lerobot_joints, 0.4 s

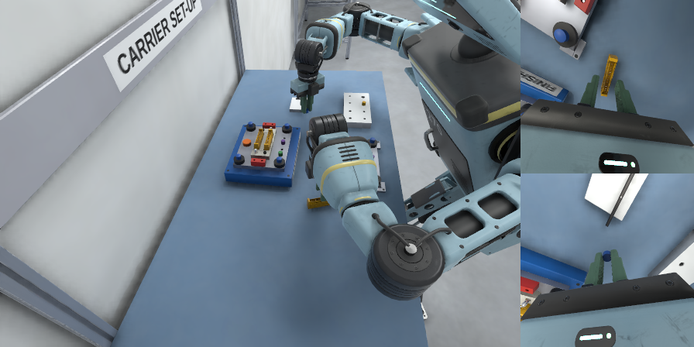R joints 120 65 -92 121 -90 90 -63, 433 -306 59, 1 -1 -100, -87 -49 0, 15. L joints 111 30 -81 114 86 -96 -88, 436 92 55, -1 -1 -100, -16 99 -1, 30. Torso joints 385. Base. Camera 553 613 670, 6 -70 -71, -100 0 -9
{"right_j1.pos": 120.0, "right_j2.pos": 65.2, "right_j3.pos": -91.5, "right_j4.pos": 121.2, "right_j5.pos": -90.2, "right_j6.pos": 89.8, "right_j7.pos": -63.2, "right_grip.pos": 13, "left_j1.pos": 110.6, "left_j2.pos": 30.1, "left_j3.pos": -81.4, "left_j4.pos": 113.5, "left_j5.pos": 85.9, "left_j6.pos": -96.4, "left_j7.pos": -88.2, "left_grip.pos": 27, "t1.pos": 384.9, "forward.pos": 0.0, "left.pos": 0.0, "turn_left.pos": 0.0}

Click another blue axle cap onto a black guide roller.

{"right_j1.pos": 121.0, "right_j2.pos": 55.0, "right_j3.pos": -92.9, "right_j4.pos": 130.2, "right_j5.pos": -89.7, "right_j6.pos": 88.8, "right_j7.pos": -44.1, "right_grip.pos": 0, "left_j1.pos": 111.1, "left_j2.pos": 30.3, "left_j3.pos": -82.4, "left_j4.pos": 113.6, "left_j5.pos": 86.1, "left_j6.pos": -95.6, "left_j7.pos": -88.3, "left_grip.pos": 27, "t1.pos": 386.1, "forward.pos": -0.1, "left.pos": -0.2, "turn_left.pos": 0.0}
